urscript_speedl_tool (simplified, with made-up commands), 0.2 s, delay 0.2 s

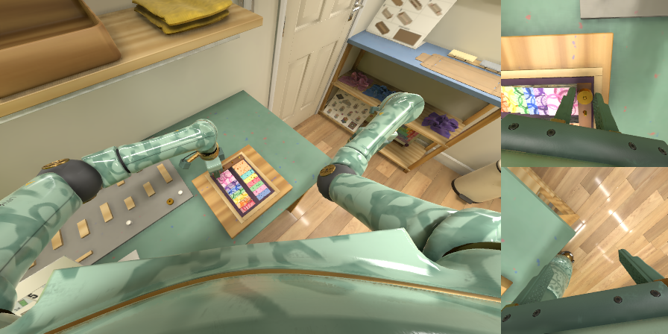R 412 519 375, 0 100 0, 99 0 11, 110. L -136 565 320, -1 100 0, -41 -1 91, 30. Base. Camera 637, 0 86 51, 100 0 0

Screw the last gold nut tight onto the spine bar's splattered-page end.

right: speedl(in_tool([0.000, 0.000, 0.000, 0.00, 0.00, 0.00]), a=5)
right: rq_move(0)
left: speedl(in_tool([0.020, -0.003, -0.028, 0.00, 0.00, -0.49]), a=5)
left: rq_move(184)
set_base([0.000, 0.000, 0.00])
